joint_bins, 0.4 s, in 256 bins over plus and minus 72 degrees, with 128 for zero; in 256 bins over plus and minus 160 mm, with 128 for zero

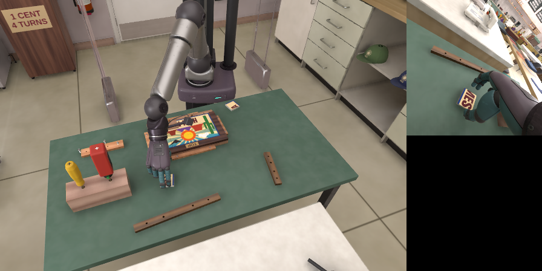R joints 8 33 -11 86 37 30 -46, 650 -121 888, 0 0 -100, 100 5 0, 58, tips 15 10 124, 24 84 125, 6 84 125, -10 40 66, -22 39 59. Torso joints 557. Base. Camera 1212 -4 1675, -69 1 -73, 2 100 0

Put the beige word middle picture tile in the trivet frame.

130 130 131 129 130 125 125 155 128 128 128 128 128 128 128 128 128 128 128 128 128 128 128 128 128 128 128
